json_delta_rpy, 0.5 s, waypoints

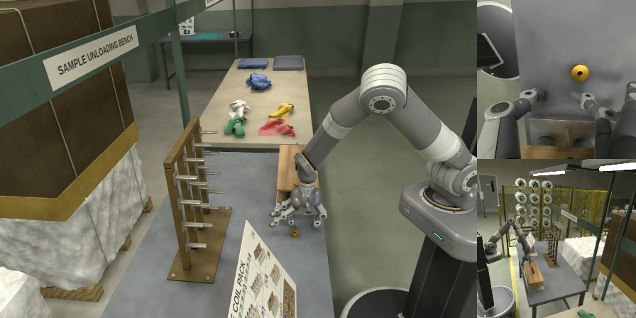R 398 -267 28, 0 0 -100, 91 -42 0, 48, tips 0 -37 176, 30 124 157, 0 35 178, -30 125 157. Base. Camera 895 624 902, -23 -84 -50, -95 29 -5

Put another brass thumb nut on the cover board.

{"arm": {"position": {"x": 0.6, "y": 0.2, "z": 4.9}, "rotation": {"roll": -0.1, "pitch": -0.4, "yaw": 0.3}, "thumb": {"thumb_x": 0.0, "thumb_y": -0.8, "thumb_z": -0.4}, "index": {"index_x": 0.0, "index_y": -0.4, "index_z": 0.2}, "middle": {"middle_x": 0.0, "middle_y": 0.1, "middle_z": -0.1}, "ring": {"ring_x": 0.0, "ring_y": 0.1, "ring_z": 0.3}}, "base": {"forward": -0.1, "left": 0.0, "turn_left": 0.0}}
